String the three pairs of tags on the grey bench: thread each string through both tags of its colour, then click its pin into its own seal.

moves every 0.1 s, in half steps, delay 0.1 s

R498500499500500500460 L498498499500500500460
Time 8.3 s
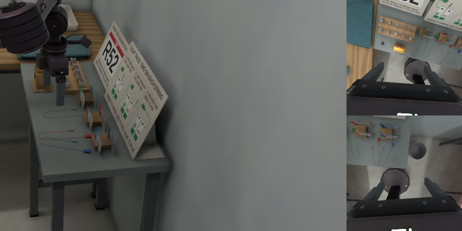C530 R444701605500600500546500411110e438623532 L414689729500600500546500411110e340613723

R502510505501498496460 L504508489500500500460
R509526514506496490460e500494506 L513522473500500500460e519494490
R517546526512494481500e499490508 L523540458500500500460e530496488
R526560536517492474460e508506512 L532552442500500500460e542510491
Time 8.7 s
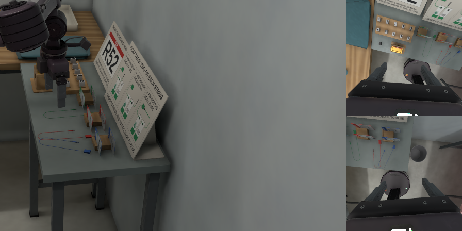C530 R447706608508600504548500412085e438621533 L417694724500600500546500411079e344613722

R529570542519492473460e517524517 L538560433500500500460e552520493
R532574545520492471460e523538518 L542562433501500498460e556524488
R530572544518490471466e526558517 L542562433501500498461e560534490
R527572545518490471500 L538562431e562538486
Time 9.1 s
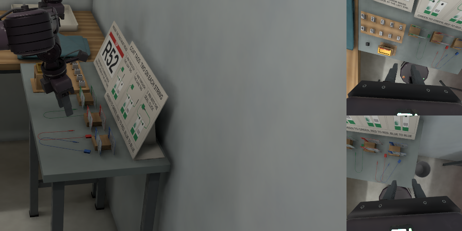C530 R454723618527594519554501416027e443630537 L427708709499600500546501411022e355618720

R528568543520490471500e521562513 L538562431e562534480
R525562540519490473500e515566506 L538560431e564534474
R519548529515494478500e511564500 L540562432e565536468
R513534520510496485500e505550498 L539562434e564542465
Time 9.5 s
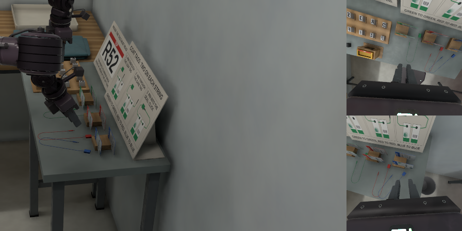C530 R459736627543585532559500420022e446643539 L436722694499600500546501411011e369625714

R508518512506496491500e503528499 L536558437e559548465
R502506505502498494500 L534554442e552544463
R497500501 L528544453
L518530466
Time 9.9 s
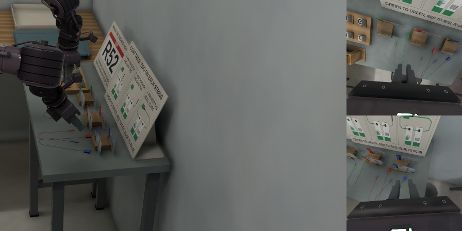C530 R461739628546582535561500421022e446646539 L444735681499600500546501411011e380634706

L507514481e515522489
L500504494
L497500501
hold
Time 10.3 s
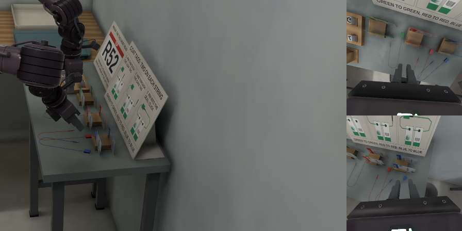C530 R460739628546582535561500421022e446646539 L445737679500600500546500411011e382637705

hold
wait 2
R496496500 L496496500
hold
L496498500
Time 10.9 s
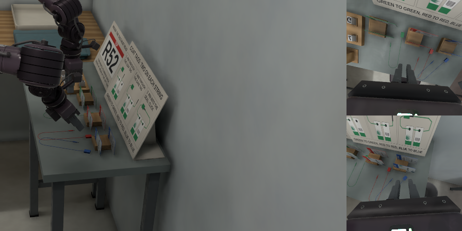C530 R460739628546582535561500421022e446646539 L445736679500600500546500411011e382637705

R497498501
hold
B500499499
B502491493
B505477482
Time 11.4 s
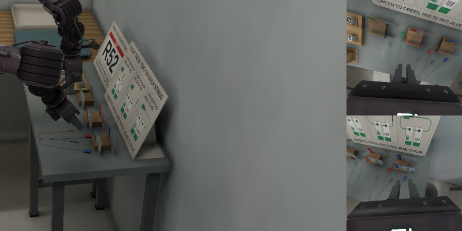C530 R461739627546582534560499420022e447646537 L446736678500600500545500411011e383637704

B507464472
B508454465
B509450462
B509452463
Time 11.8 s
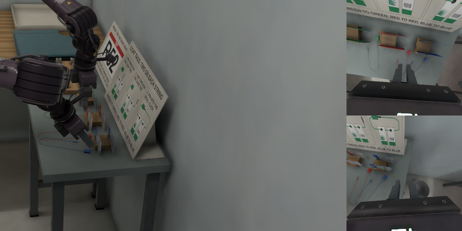C530 R475739598549582530552500414022e451646510 L465737649500600500536500407011e405637683

R493496506500500500500 B507460469
B505472478
B502487489
hold
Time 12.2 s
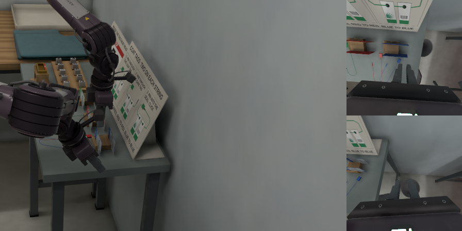C530 R482739576551582527545501411022e452646492 L476736629500600501529501404011e418637667

hold
hold
hold
hold
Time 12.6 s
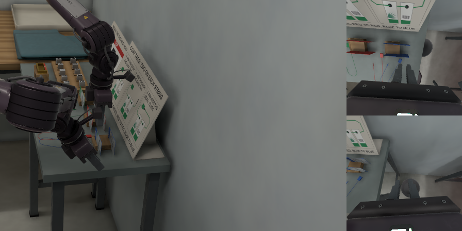C530 R481739579551582526545500411022e452646492 L475736631500600500529500404011e418637667

hold
hold
hold
hold
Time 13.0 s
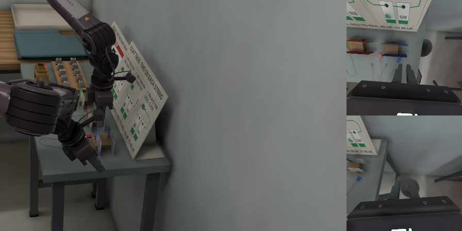C530 R482739578551582526545500411022e452646492 L476736630500600500529500404011e418637667

L484506513
L469516524
L457528532500506500500
L451536536500514500500e478530543
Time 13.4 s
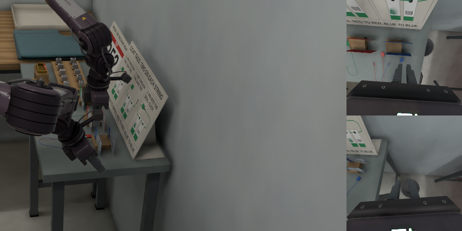C530 R482739578551582526545500411022e452646492 L472739633500600500529500404011e416637671

L452544535500522500500
L453548531500526500500
L454548529500528500500
L454548529500530500500
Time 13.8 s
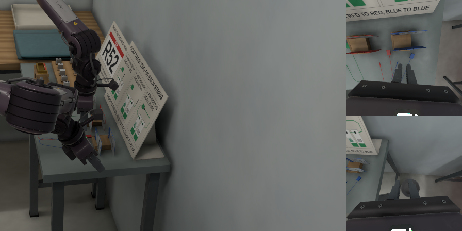C530 R482739578551582526545500411022e452646492 L460751642500600500509500400011e410643681

L454546529498530499500
L457544526498526499500
L472538517500516500500
L486528507500508500500
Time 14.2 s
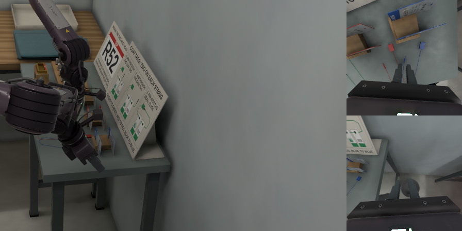C530 R481739578551582526545500411022e452646492 L452761647500600500490500400011e406647686

L495514502
hold
L498498499
hold
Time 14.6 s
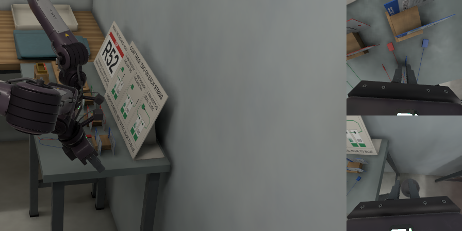C530 R482739578551582526545500411022e452646492 L451763647500600500489500401011e406648686

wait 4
L499498497
Le508496490
hold
hold
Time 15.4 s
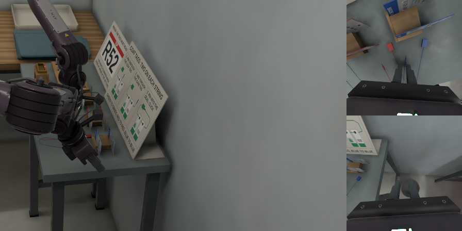C530 R482739578551582526545500411022e452646492 L452763647500600500489500401011e406647686

hold
L501504498
L503508497500502500500
L501510496
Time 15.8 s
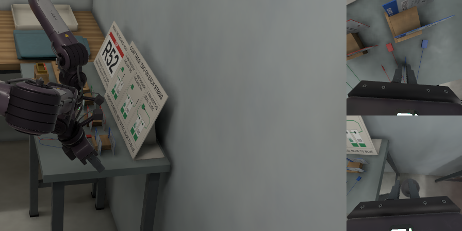C530 R482739578551582526545500411022e452646492 L452764646500600500488500401011e407648685

L499510497
L499510497
L499514497
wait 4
L496512499
hold
hold
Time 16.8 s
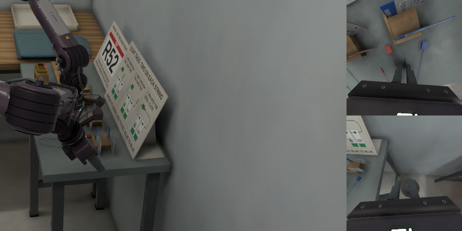C530 R482739578551582526545500411022e452646492 L453764646500600500488500401011e407648685

hold
hold
L494514498
L493518497
L491522496
L490522498
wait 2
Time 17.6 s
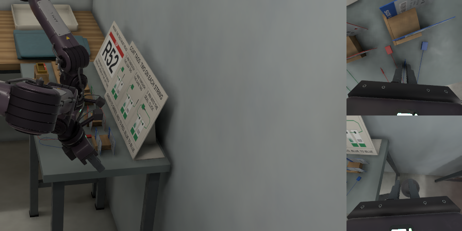C530 R482739578551582526545500411022e452646492 L453765646501600500488500401011e408649684

L484516498
L477510497e495516507
Le492524510
L477510499
hold
L477512497499498502497
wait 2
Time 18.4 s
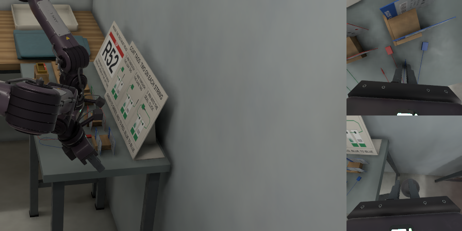C530 R482739578551582526545500411022e452646492 L453765647501600500487501401011e407649685

hold
hold
hold
hold
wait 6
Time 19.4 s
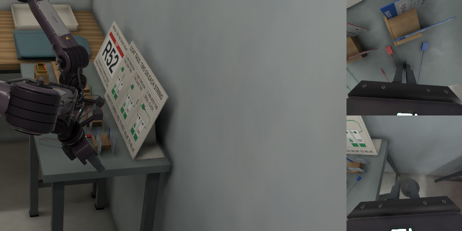C530 R482739578551582526545500411022e452646492 L453765647502600501487501401008e407650685

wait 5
L477514497498500506497
hold
hold
hold
hold
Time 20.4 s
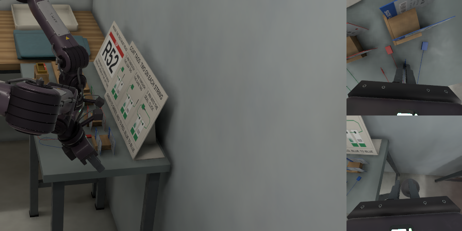C530 R482739578551582526545500411022e452646492 L453765647502600501487501401007e407650686

hold
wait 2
L481512499499498504500
L481512499499498504507
hold
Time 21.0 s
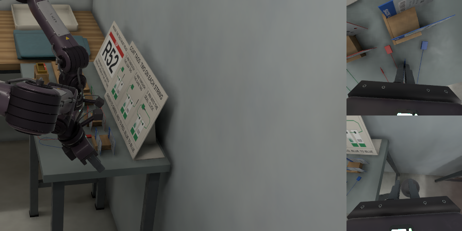C530 R482739578551582526545500411022e452646492 L452765646502600500487500401003e406651687

L506500500501500498500
hold
L511500500501500498500
hold
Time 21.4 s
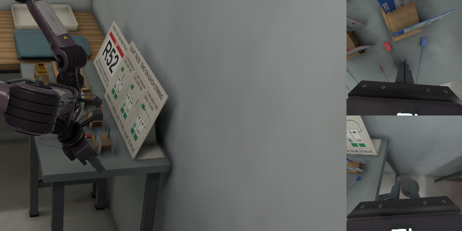C530 R482739578551582526545500411022e452646492 L451765646501600499488499401002e406651687

hold
L508496501
L508494501501500498509
L508492501
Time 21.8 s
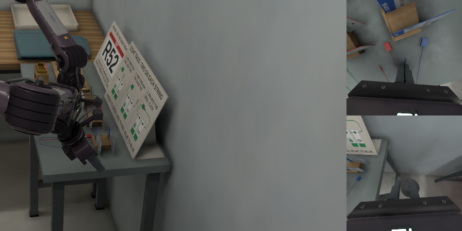C530 R482739578551582526545500411022e452646492 L451765646501600499487499401008e406651686

L506490500
L504490500
hold
L500496500501500498500
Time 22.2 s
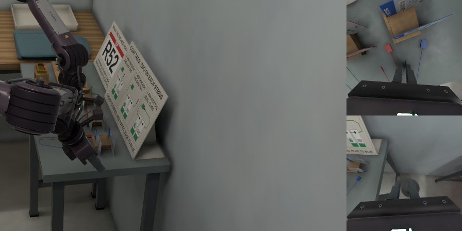C530 R482739578551582526545500411022e452646492 L452763646501600500487500401011e406650686

hold
hold
hold
L498500499
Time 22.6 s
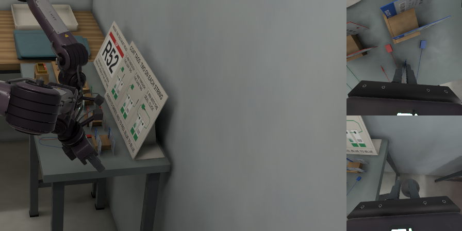C530 R482739578551582526545500411022e452646492 L452763646502600500487500401011e406650687

hold
hold
hold
hold
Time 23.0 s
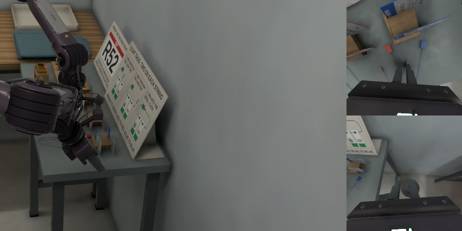C530 R482739578551582526545500411022e452646492 L452763646502600500487500401011e406650686

hold
L500494500
L500492500
L499490502
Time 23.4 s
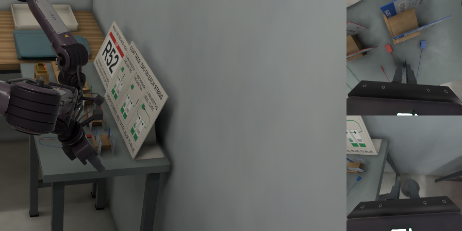C530 R482739578551582526545500411022e452646492 L453762646502600500487500401011e406650687

hold
hold
hold
L494504500499504502500
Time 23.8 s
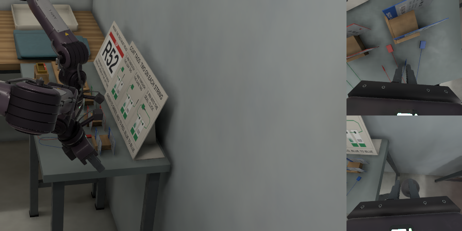C530 R482739578551582526545500411022e452646492 L453762646502600500487500401011e405649687

L490508498501510503500
L490512498501510503500
L492512499499506502500
L496508499
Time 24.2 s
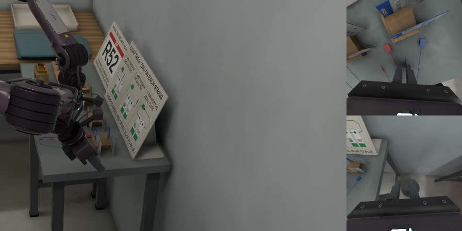C530 R482739578551582526545500411022e452646492 L451764646500600500482500402011e406650686

L498504499
hold
hold
hold
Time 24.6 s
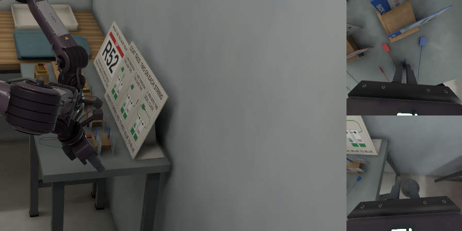C530 R482739578551582526545500411022e452646492 L451765646500600500481500402011e406651686

hold
hold
L497502501
L497504501
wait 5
L498500499
L498502499
hold
hold
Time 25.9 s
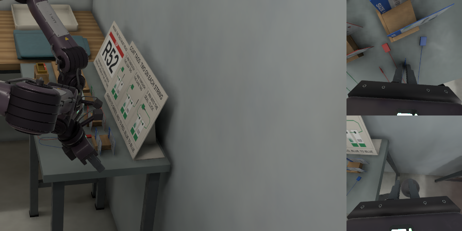C530 R482739578551582526545500411022e452646492 L451765646500600500481500402011e406651686

hold
hold
hold
hold
L498500499500500500497
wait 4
L498502499500500500497
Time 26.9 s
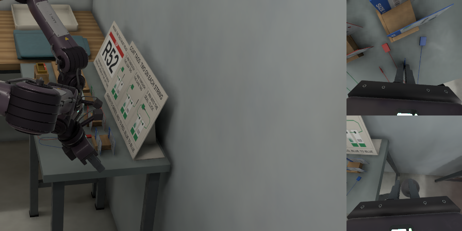C530 R482739578551582526545500411022e452646492 L451765646500600500481500402005e406651686

hold
hold
L497498501
L498490499
L502480494500498500507
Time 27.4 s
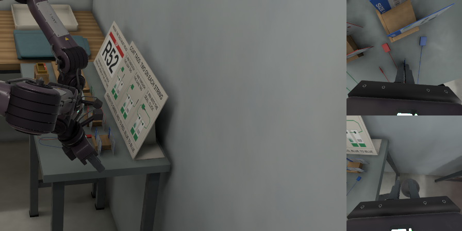C530 R482739578551582526545500411022e452646492 L451765646500600500481500402003e406651686

L513480484500488500500
L524486473500480500500
L529490466500476500500
L529490464500474500500
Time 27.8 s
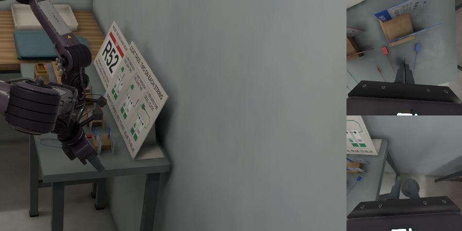C530 R482739578551582526545500411022e452646492 L456762641499600500494500400003e409651682

L529490466500474500500
L529492466500476500500
L529492466501476498500
L529492466501476498500
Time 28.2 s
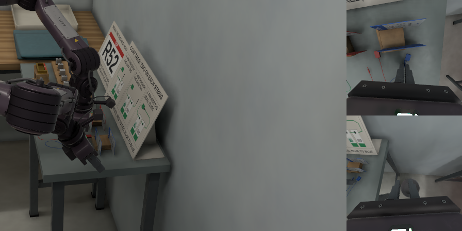C530 R482739578551582526545500411022e452646492 L463760633500600500514500401003e414654676

L527492470500476500500
L526492474500478500500
L522494483500486500500
L517496494500494500500
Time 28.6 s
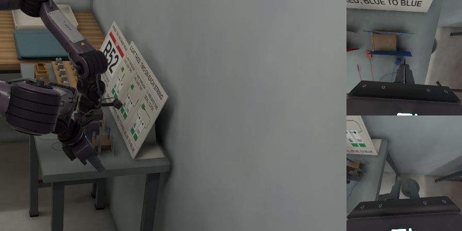C530 R482739578551582526545500411022e452646492 L469759627499600500529500404003e418656670

hold
hold
hold
hold
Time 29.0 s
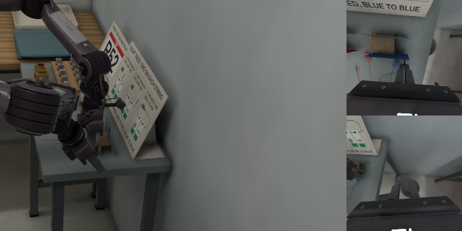C530 R482739578551582526545500411022e452646492 L470758627499600500530500405003e419656669

L499498502
L501498503
L503498503
L507498503
L511498504
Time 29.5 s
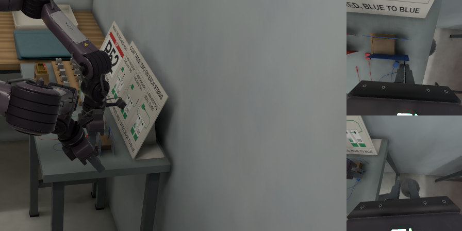C530 R482739578551582526545500411022e452646492 L471758628499600500530500404003e419656668

L513500505
L513500505
L513498505501498498515
L507498505501498498508
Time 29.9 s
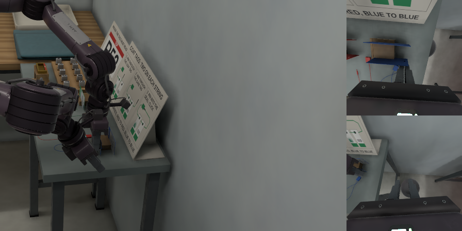C530 R482739578551582526545500411022e452646492 L474758629499600500530500405003e420656666

L501498503498500499500
hold
hold
hold
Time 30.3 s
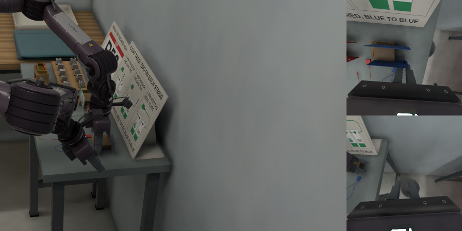C530 R482739578551582526545500411022e452646492 L475758629500600500530500405011e420656666

L497496501
L496486500
L494474500e502482501
L496466500
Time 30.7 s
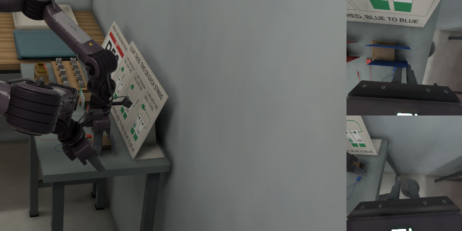C530 R482739578551582526545500411022e452646492 L475756629500600500530500405011e420654667

L497464501
L506470502
L513478505
L523488507
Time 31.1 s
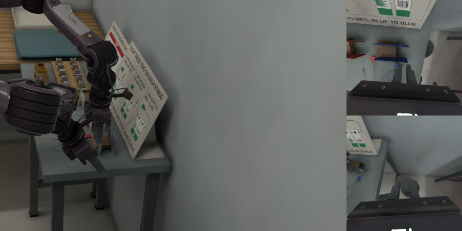C530 R482739578551582526545500411022e452646492 L476750629500600500530500405011e420651667

L528498511
L520518508
L510534506
L501542503
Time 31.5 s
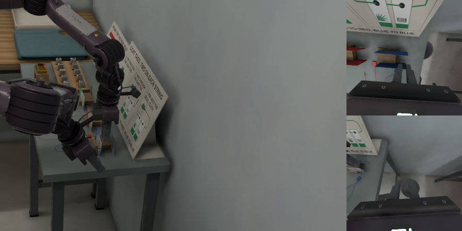C530 R482739578551582526545500411022e452646492 L481752631499600500530500405011e421653663

L496542500
L492526499
L490508498
hold
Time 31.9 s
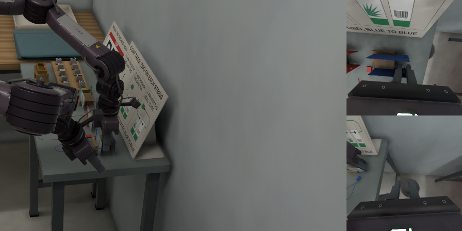C530 R482739578551582526545500411022e452646492 L481759631500600500530500405011e421657663

hold
hold
L497498501500500500497
hold
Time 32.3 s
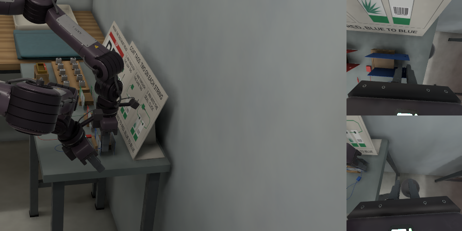C530 R482739578551582526545500411022e452646492 L481759631500600500530500405011e421657663

hold
hold
L498498499500500500497
hold
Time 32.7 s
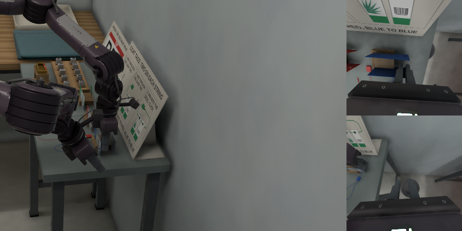C530 R482739578551582526545500411022e452646492 L481759631500600500530500405003e422657662

hold
hold
hold
L496500500500500500507
hold
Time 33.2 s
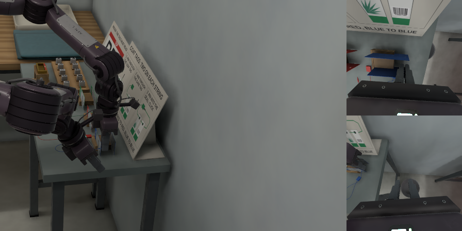C530 R482739578551582526545500411022e452646492 L481759631499600500530500405003e422657662

L497498501
hold
L497498501
hold
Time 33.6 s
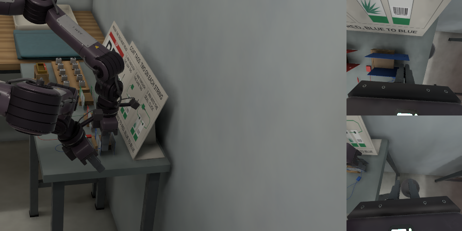C530 R482739578551582526545500411022e452646492 L481759631499600500530500405003e422657662

hold
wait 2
L495498502
hold
L497498501
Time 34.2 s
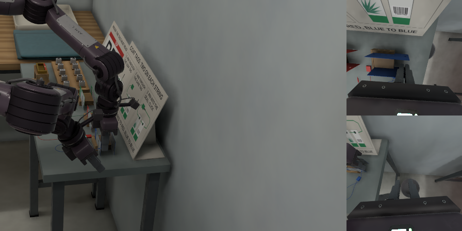C530 R482739578551582526545500411022e452646492 L480759631499600500530500405003e421657663

hold
hold
hold
R491504512501500498500 L505498504
